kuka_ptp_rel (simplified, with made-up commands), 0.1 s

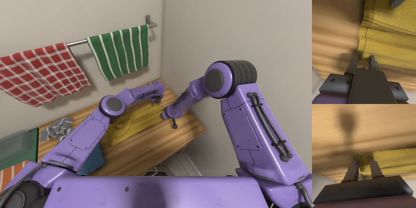R joints 116 -11 15 101 5 12 -28, 512 -59 821, 38 23 -90, -51 86 0, 34. L joints 81 -10 55 35 -61 -71 -81, 629 11 819, 19 11 -98, -51 86 -1, 34. Torso joints 803. Base. Head 0 54. Camera 121 0 1509, 58 0 -81, 0 -100 0

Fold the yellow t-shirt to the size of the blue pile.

R: PTP_REL {A1 0.05, A2 0.00, A3 0.01, A4 0.02, A5 0.02, A6 -0.04, A7 0.01}
R: GRIP(34.5)
L: PTP_REL {A1 0.05, A2 0.02, A3 0.00, A4 0.05, A5 0.03, A6 -0.02, A7 0.01}
